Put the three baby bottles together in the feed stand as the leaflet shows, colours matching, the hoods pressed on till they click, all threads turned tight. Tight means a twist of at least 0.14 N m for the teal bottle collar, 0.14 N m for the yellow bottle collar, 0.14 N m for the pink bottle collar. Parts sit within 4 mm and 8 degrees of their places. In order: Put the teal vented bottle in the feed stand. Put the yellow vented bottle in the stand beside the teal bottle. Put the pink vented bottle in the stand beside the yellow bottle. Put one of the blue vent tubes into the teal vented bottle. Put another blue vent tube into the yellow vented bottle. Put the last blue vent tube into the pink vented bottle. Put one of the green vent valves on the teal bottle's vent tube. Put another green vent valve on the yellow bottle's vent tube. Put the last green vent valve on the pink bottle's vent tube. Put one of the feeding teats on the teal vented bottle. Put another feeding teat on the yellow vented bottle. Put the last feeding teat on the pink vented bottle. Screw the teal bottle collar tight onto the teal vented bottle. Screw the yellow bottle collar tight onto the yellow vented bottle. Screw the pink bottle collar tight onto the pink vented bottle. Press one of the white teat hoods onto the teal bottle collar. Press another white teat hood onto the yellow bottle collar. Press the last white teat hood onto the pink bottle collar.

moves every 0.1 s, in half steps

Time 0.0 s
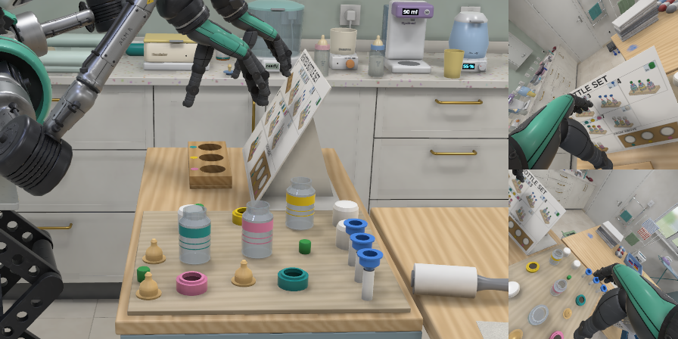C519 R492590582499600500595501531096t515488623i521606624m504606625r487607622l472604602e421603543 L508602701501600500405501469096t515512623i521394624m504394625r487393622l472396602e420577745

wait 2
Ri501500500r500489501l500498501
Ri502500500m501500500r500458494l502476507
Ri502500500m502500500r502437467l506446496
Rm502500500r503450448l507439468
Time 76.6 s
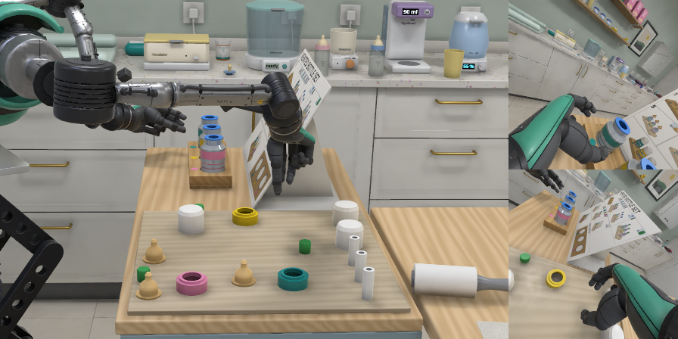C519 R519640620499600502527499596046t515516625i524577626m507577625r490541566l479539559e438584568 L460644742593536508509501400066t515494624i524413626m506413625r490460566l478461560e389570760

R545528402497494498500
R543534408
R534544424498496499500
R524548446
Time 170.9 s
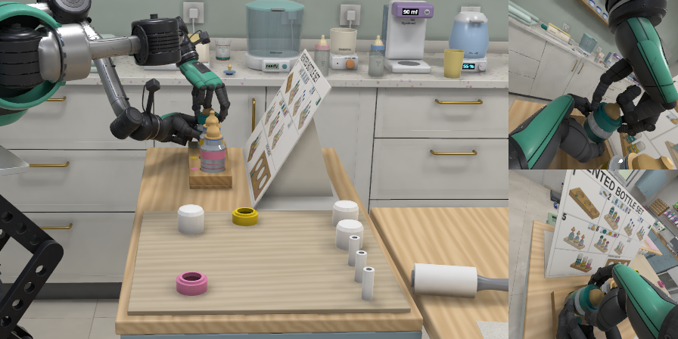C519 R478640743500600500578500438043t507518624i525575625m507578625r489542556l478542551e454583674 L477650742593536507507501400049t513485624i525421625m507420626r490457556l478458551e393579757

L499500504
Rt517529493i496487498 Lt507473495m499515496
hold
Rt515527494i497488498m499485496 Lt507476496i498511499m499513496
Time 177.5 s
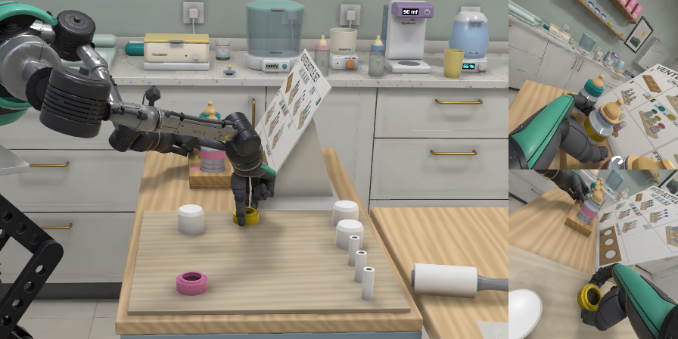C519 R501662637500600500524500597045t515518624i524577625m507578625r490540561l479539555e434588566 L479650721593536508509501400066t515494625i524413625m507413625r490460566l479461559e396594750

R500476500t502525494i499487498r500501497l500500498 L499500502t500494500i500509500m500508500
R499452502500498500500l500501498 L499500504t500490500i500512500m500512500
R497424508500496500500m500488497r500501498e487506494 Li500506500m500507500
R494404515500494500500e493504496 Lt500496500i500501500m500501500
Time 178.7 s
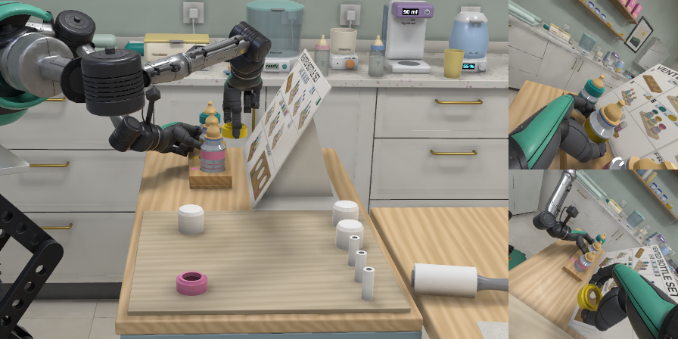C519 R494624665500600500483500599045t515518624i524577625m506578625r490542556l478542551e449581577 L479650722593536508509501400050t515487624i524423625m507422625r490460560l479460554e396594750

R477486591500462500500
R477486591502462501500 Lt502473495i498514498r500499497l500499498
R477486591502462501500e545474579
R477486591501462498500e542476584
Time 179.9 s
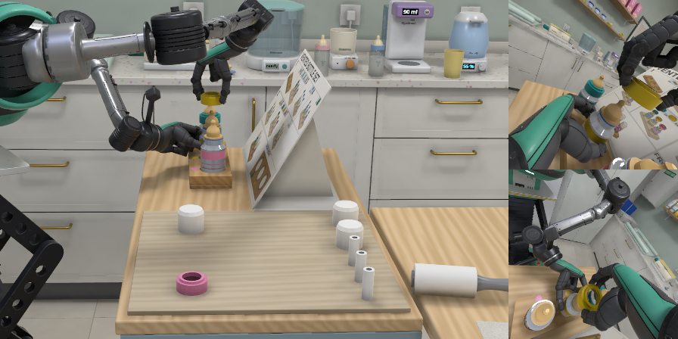C519 R481624720500600500418500557045t515518624i524577625m506578625r490542556l478542551e469574634 L479650722593536508509501400050t515487624i523423626m506423625r490457556l478459551e396594750

R496548509
R500532500
R501518498
R500510500
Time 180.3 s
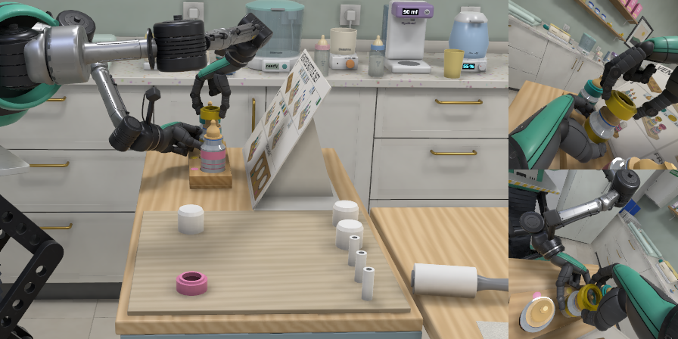C519 R481631721500600500417500556045t515518624i524577625m506578625r490542556l478542551e469578635 L479650722593536508509501400050t515487624i523423626m506423625r490457556l478459551e396594750

hold
R498502499
hold
hold
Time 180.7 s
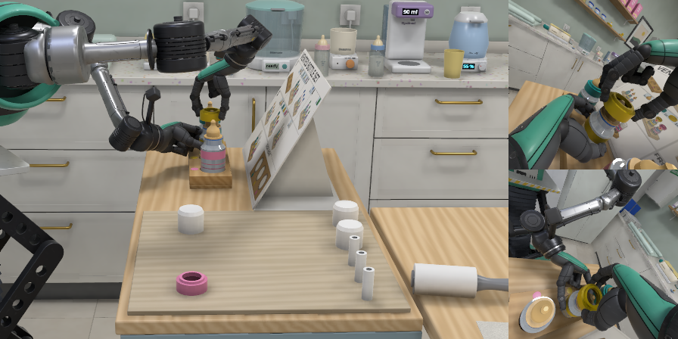C519 R480632721500600500417500556045t515518624i524577625m506578625r490542556l478542551e469578635 L479650722593536508509501400050t515487624i523423626m506423625r490457556l478459551e396594750

hold
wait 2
R502506501
R503512502
R502516504
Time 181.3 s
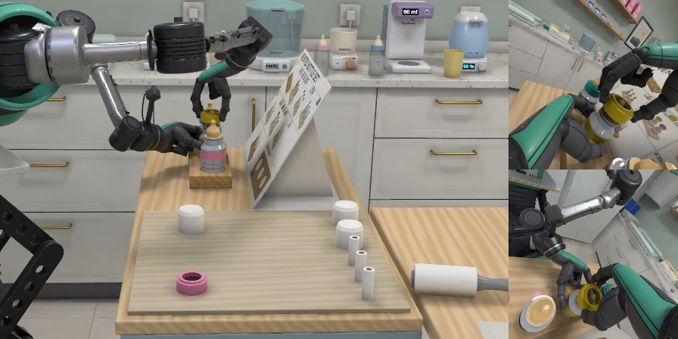C519 R481633721500600500417500556045t515518624i524577625m506578625r490542556l478542551e469579636 L479650722593536508509501400050t515487624i523423626m506423625r490457556l478459551e396594750

R499516502
R498514499
R498512499 Lt501473495i499514497
R500510500
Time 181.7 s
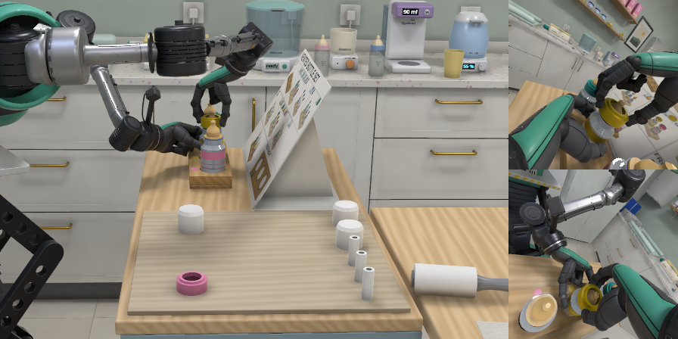C519 R481637722500600500417500556045t515518624i524577625m506578625r490542556l478542551e469580636 L479650722593536508509501400050t515487624i523423625m506423625r490457556l478459551e396594750

R499510502
R500510500
R498508499e501496503
hold
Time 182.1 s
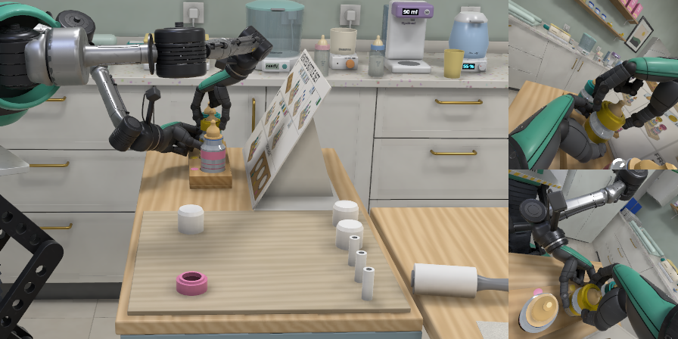C519 R481638722500600500417500556045t515518624i524577625m506578625r490542556l478542551e469581636 L479650722593536508509501400050t514487624i524423625m506423625r490457556l478459551e396594750

hold
R500502500
hold
R500502500500504500500
R500502500500528500500t501523495r500501500
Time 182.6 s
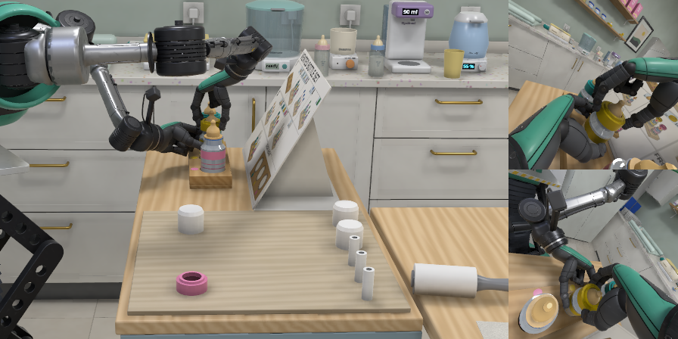C519 R481638722500600500419500558045t515518624i524577625m506578625r490542556l478542551e469580636 L479650722593536508509500400050t514487624i524423625m506423625r490457556l478459551e396594750

R500502500500560500500i498488498m500489498
R499502497500586500500e500476425
R498502499500600500500
R498502499502596501500t501522496m500490498e489452442 Le500498500
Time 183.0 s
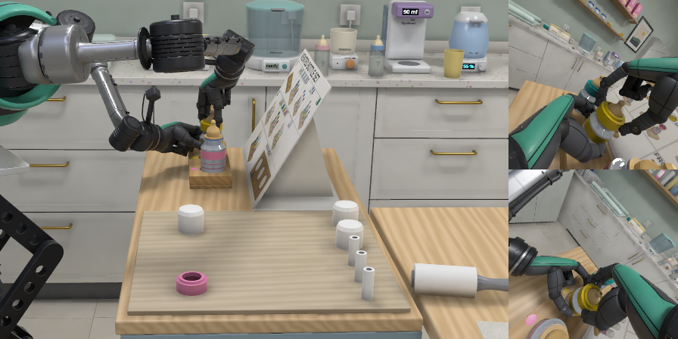C519 R481639722500600499467501594045t515518624i524577625m506578625r490543556l478542551e469576623 L479650722593536508509501400050t514487624i524423625m506423625r490457556l478459551e396594750

R499502502502586501500
R499502502500580500500e484432484
R497502501500574500500
R498502499500568500500e488456507
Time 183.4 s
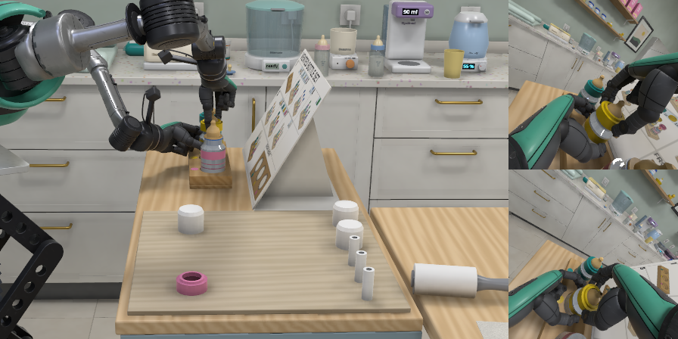C519 R480639722500600500521500598045t514517624i524576625m506577625r490543556l478542551e466563619 L479650722593536508509500400050t514487624i524423625m506423625r490457556l478459551e396594750

R498502499500568500500e498492506
R500502500500578500500e507520507
R502502501500588500500e509520526
R501502503500598500500t504522495i498490498
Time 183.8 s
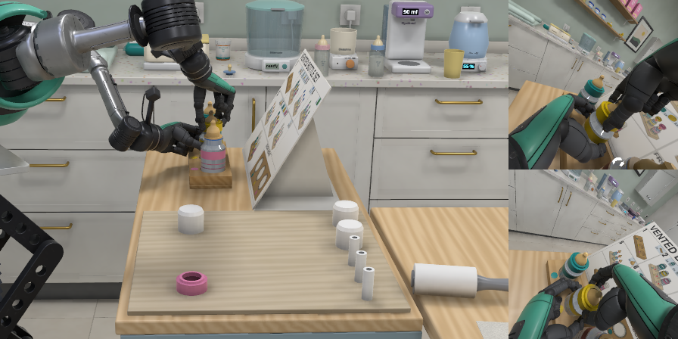C519 R480639721499600500571501571045t514517624i524576625m506578625r490543556l478542551e467564621 L479650722593536508509501400049t514487624i524423625m506423625r490457556l478459551e396594750

R501502503498606499500
R499504502498610499500e496492591
R499502502498610499500
R499502502498610499500e485502601
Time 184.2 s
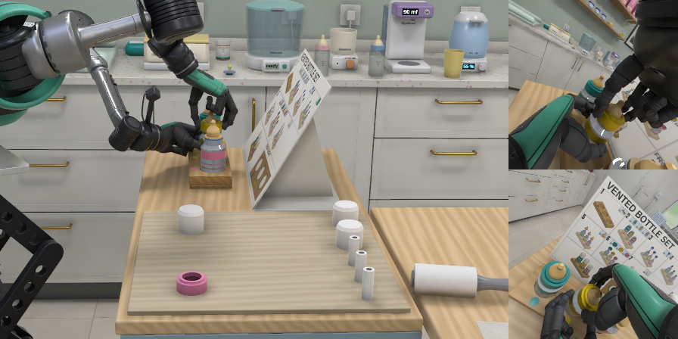C519 R480639722500600501600500501045t515518624i523577625m506578625r490543556l478542551e466563638 L479650722593536508509500400049t514487624i524423625m506423625r490457556l478459551e396594750

R500502500498610499500 L500498500500500500500
R500502500497610501500e475512594
R499504502499610502500
R499504502499602502500
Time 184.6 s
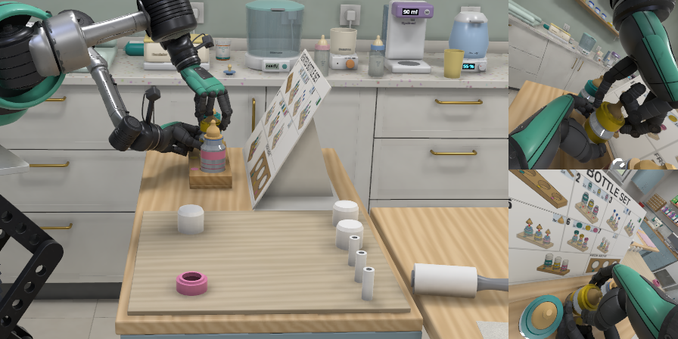C519 R480639722501600501572500430045t515518624i523577625m506578625r490543556l478542551e462566656 L479650722593536508509500400049t514487624i524423625m506423625r490457556l478459551e396594750

R500502500499586502500e482532555
R498502499499556502500
R497502501499526502500
hold
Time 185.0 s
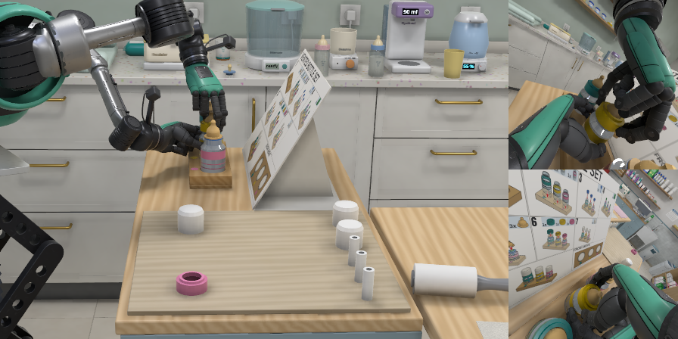C519 R481639722501600500544500410045t515518624i523577625m506578625r490543556l478542551e459570664 L479650722593536508509500400049t514487624i524423625m506423625r490457556l478459551e396594751

hold
R498502499t501515498i500492499m500493499
Rt500504500i500498500m500498500
Rt500499500i500501500m500501500
Rt500499500i499502500
Rt500499500i499502500m500502500
Rt500498500i500502500m500502500
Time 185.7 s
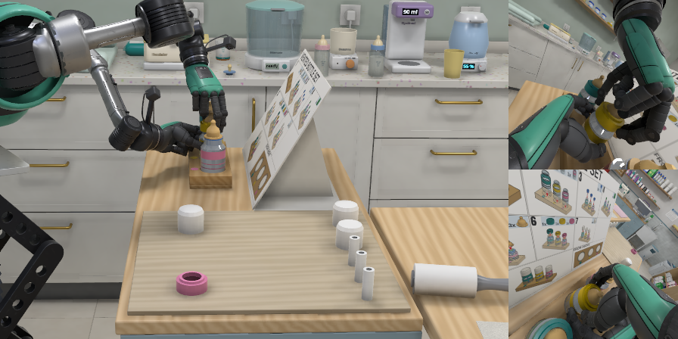C519 R480639722500600500544500410049t515516624i523579625m506580625r490543556l478542551e459570664 L479650722593536508509500400049t514487624i524423625m506423625r490457556l478459551e396594751

Rt500494500i500504500m500505500r500499502l500499501 Lt503472495m500513498
R500498500500496500500t500495500i501504500m500504500r500500504l500498504 L500500500
R500498500500472500500i501502500m500501500r500499503l501497504
R498498499500444500500r500499506l501499505e509474472
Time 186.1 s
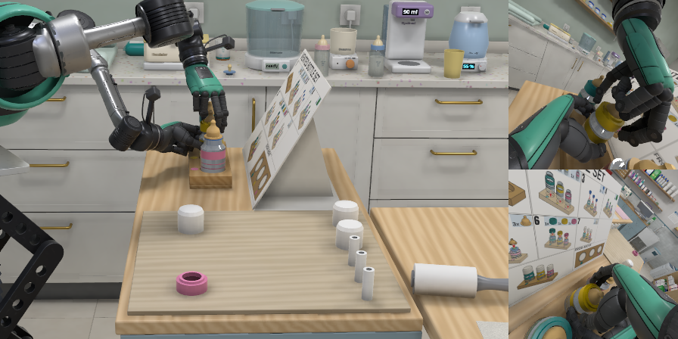C519 R481639722500600500551500414058t515511624i523583625m506584625r490542559l478540554e460570663 L479650722593536508508500400050t514487624i524423625m507423626r490457556l478459551e396594750

R498498499500418500500
R498496499500402500500r500499505l500500503
R499498497500396500500r500500502e520470424
R501498498501396498500r500500502l500500502
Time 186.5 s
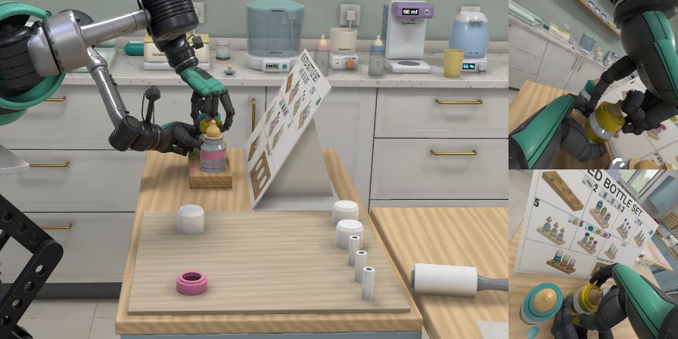C519 R480639722500600500593500463058t515510624i524583625m506583625r490540565l478539558e463563651 L479650722593536508509500400050t514487624i524423625m507423626r490457556l478459551e396594750

R500498500501396498500r500500501
R498498499500394500500l501500501e515496406
R499498497500394500500
R501498498502396501500e507510408
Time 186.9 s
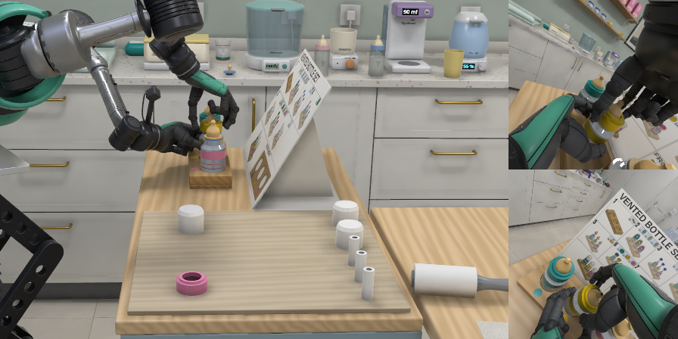C519 R480639722500600499593500538058t515510624i524583625m506583625r490540566l479539559e466562632 L479650722593536508508500400050t514487624i524423625m507423626r490457556l478459551e396594750

R501500498502400501500
R503500499502404501500e499512437
R503500499502412501500
R504496501503420499500 Lm499513496
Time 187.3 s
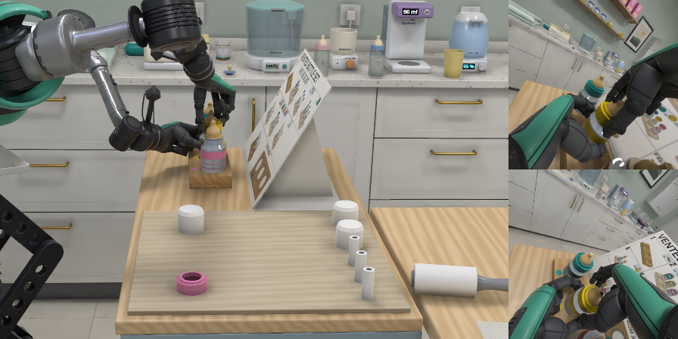C519 R480639722500600499547501588058t515510624i524583625m506583625r490540566l479539559e467565619 L479650722593536508509500400050t514487624i524423625m507423626r490457556l478459551e396594750

R503498502502426501500
R503498502502428501500e510560490 Le500502500
R502498501502424501500e513584499
R504500498500424500500e511586512
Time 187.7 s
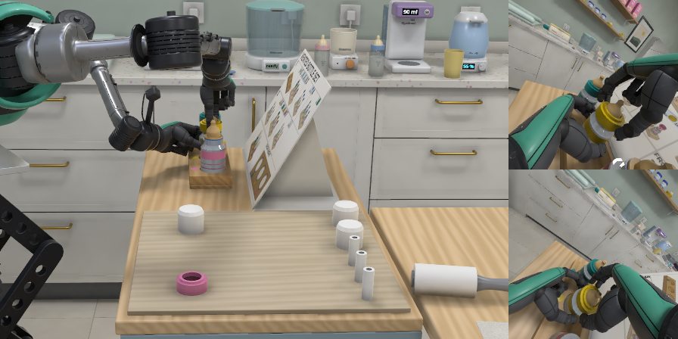C519 R480638722501600500495500600058t515510624i524583625m506583625r490540566l479539559e468575617 L479650722593536508509500400049t515488624i524423625m506423625r490457556l478459551e396594750

R504500498499428502500
R500500500499438502500
R499500502502464501500
hold
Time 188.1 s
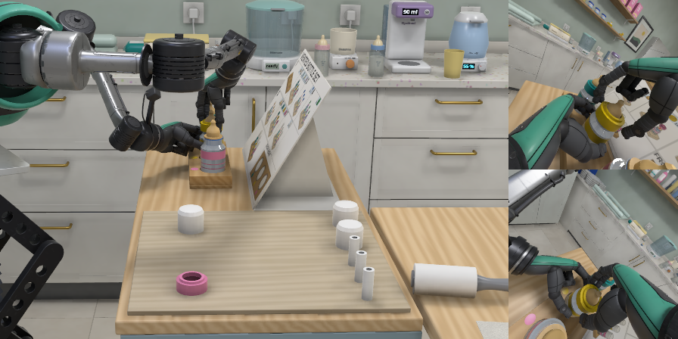C519 R481639722500600500455500589058t515510624i524583625m506583625r490540566l479539559e470584622 L479650722593536508508500400049t515488624i524423625m506423625r490457556l478459551e396594750

hold
hold
hold
Rt500501500i500499500m500499500
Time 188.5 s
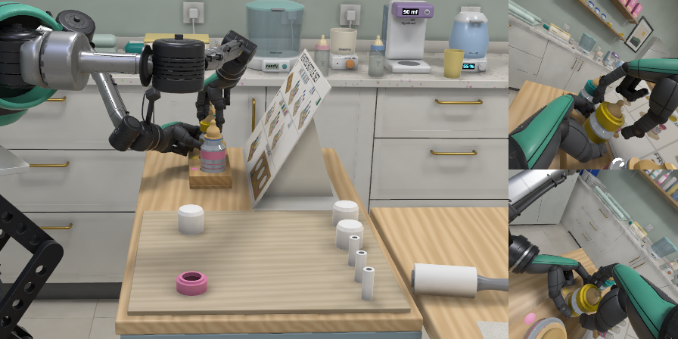C519 R481639722500600500455499589058t515510624i524583625m506583625r490540566l479539559e470584622 L479650722593536508509500400049t515488624i524423625m506423625r490457556l478459551e396594750

R498502499t500507500i500493500m500493500
Rt500511500i500489500m500489500
Rt501506500i500497500m500497500
Rt501512498i499496499m500496498r500500497l500500498
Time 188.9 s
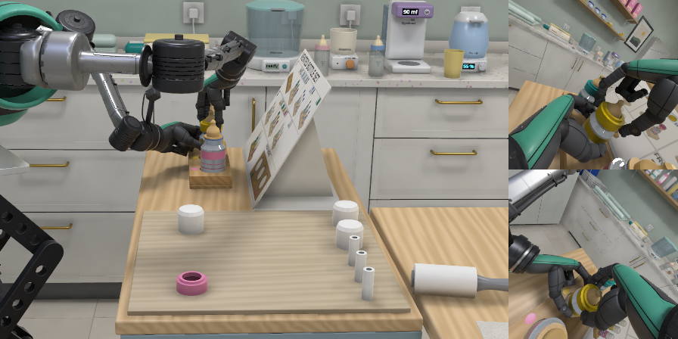C519 R480639722500600500455500589047t515515625i524577626m506577626r490540566l479539559e470584622 L479650722593536508509500400049t515488624i524423625m506423625r490457556l478459551e396594750

R500498500498504499500t502520496i499493498m500493497
R500498500498528499500t501521496i499491499m500491498r500500497l501500497
R500498500500554500500t501521496i499488499m500488498r500500497
R500498500502574501500l501501497
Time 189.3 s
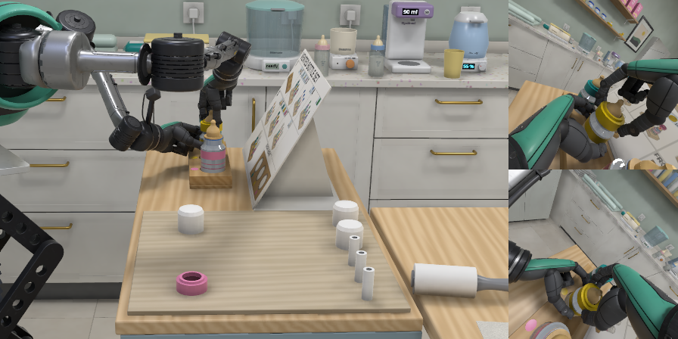C519 R481639722500600499473501596045t514517624i524577625m506577625r490540562l479539556e469583619 L479650722593536508508500400049t515488624i524423625m506423625r490457556l478459551e396594751

R500498500500582500500t502521496m500488497r500500497
R497498501500584500500m500489497r500500497l500500498
R497500501500584500500l500500498
R500500500500586500500r500501497l500500498
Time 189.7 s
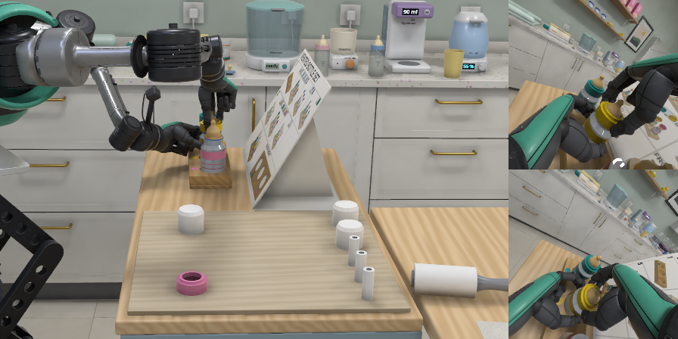C519 R480639722500600500530500595045t514517624i524576626m506577625r490540559l479540554e468578615 L479650722593536508508500400049t515488624i524423625m506423625r490457556l478459551e396594751

R500500500500594500500
R499500502500602500500
R499500502500606500500t503522495r500501499l500501499
R499500502498608499500e503492589
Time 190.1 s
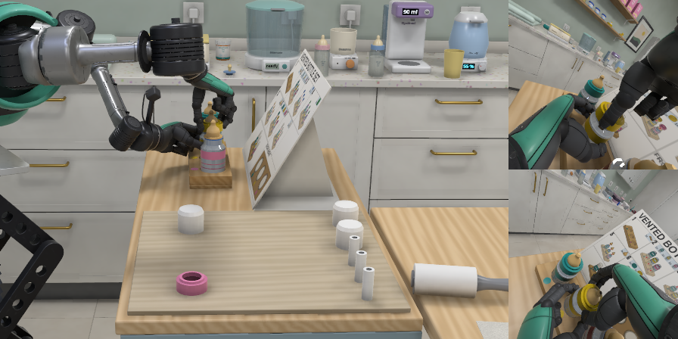C519 R481639722499600501585500553045t514517624i524576626m506577625r490541557l479540552e469577624 L479650722593536508509500400049t515488624i524423625m506423625r490457556l478459551e396594751

R499500502498608499500
R499500502497608501500i498490498r499501499l500501499
R498502499499606502500e487512598
R498500499499606502500e479498599 Lt500472495
